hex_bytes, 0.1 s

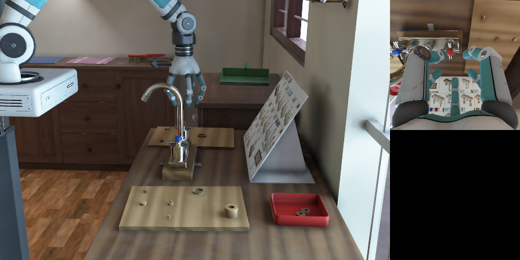R -34 358 1478, 1 100 0, 84 0 54, 60, tips 0 -38 147, 37 -12 147, 23 31 147, -22 31 147, -37 -12 146. Base. Camera 1352, 0 30 95, 100 0 0

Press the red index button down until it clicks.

83F8626F68008008009DB800800800800800800800800800800800800800800800800800800
